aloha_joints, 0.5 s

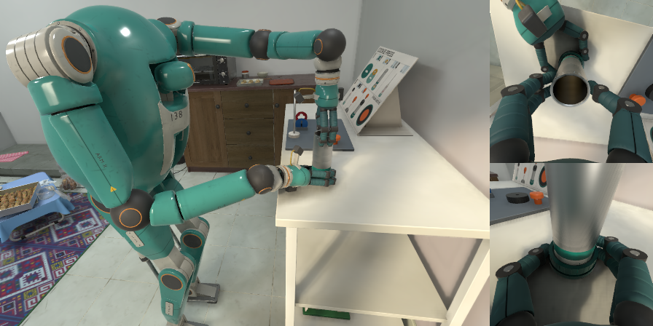R joints 23 10 -21 91 48 -29 47, 544 11 796, 69 67 -28, 71 -69 11, 62, tips 0 -39 145, 12 37 146, -12 43 147. L joints 91 25 -65 66 80 -92 -24, 545 10 910, 1 -1 -100, -14 99 -1, 44, tips 0 30 145, 12 -30 146, -12 -31 146. Torso joints 469. Base. Camera 459 -687 1205, -18 86 -47, 98 16 -7
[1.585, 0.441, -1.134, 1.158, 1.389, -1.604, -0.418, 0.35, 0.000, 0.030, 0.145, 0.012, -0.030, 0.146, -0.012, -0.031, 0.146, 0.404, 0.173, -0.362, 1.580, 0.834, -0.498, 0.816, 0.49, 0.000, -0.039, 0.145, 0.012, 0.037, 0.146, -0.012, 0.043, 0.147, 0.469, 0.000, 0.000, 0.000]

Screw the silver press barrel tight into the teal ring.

[1.597, 0.446, -1.179, 1.143, 1.421, -1.570, -1.519, 0.23, 0.000, -0.005, 0.130, 0.012, -0.001, 0.136, -0.012, -0.001, 0.137, 0.406, 0.174, -0.362, 1.576, 0.837, -0.499, 0.815, 0.38, 0.000, -0.036, 0.146, 0.012, 0.036, 0.146, -0.012, 0.036, 0.146, 0.469, 0.000, 0.000, 0.000]
